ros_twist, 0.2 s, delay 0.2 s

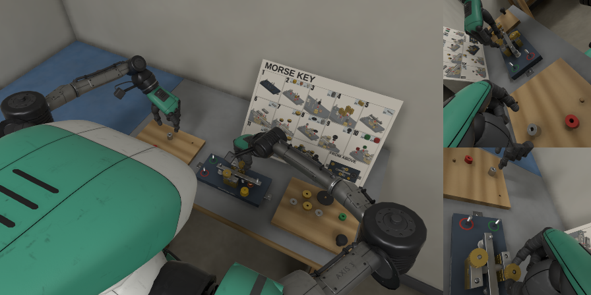R 514 -21 72, 0 -3 -100, 63 78 -3, 10, tips 14 29 124, 16 64 125, 7 45 70, -10 42 62, -22 41 56. L 542 268 78, 0 0 -100, 3 100 0, 32, tips 15 -15 124, 15 -80 126, 6 -44 74, -10 -40 66, -21 -39 59. Base. Camera -45 -220 849, 58 28 -77, 44 -90 1

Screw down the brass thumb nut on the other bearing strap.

right_twist: {linear: {x: 0.000, y: 0.000, z: 0.000}, angular: {x: 0.00, y: 0.00, z: 0.00}}
right_gripper: {position: 0.017}
right_thumb: {thumb_x: -0.019, thumb_y: -0.008, thumb_z: 0.005}
right_index: {index_x: 0.015, index_y: 0.005, index_z: 0.001}
right_middle: {middle_x: 0.000, middle_y: 0.000, middle_z: 0.000}
right_ring: {ring_x: 0.000, ring_y: 0.000, ring_z: 0.000}
right_little: {little_x: 0.000, little_y: 0.000, little_z: 0.000}
left_twist: {linear: {x: 0.000, y: 0.000, z: 0.000}, angular: {x: 0.00, y: 0.00, z: 0.00}}
left_gripper: {position: 0.032}
left_thumb: {thumb_x: 0.000, thumb_y: 0.000, thumb_z: 0.000}
left_index: {index_x: 0.000, index_y: 0.000, index_z: 0.000}
left_middle: {middle_x: 0.000, middle_y: 0.000, middle_z: 0.000}
left_ring: {ring_x: 0.000, ring_y: 0.000, ring_z: 0.000}
left_little: {little_x: 0.000, little_y: 0.000, little_z: 0.000}
cmd_vel: {linear: {x: 0.000, y: 0.000}, angular: {z: 0.00}}
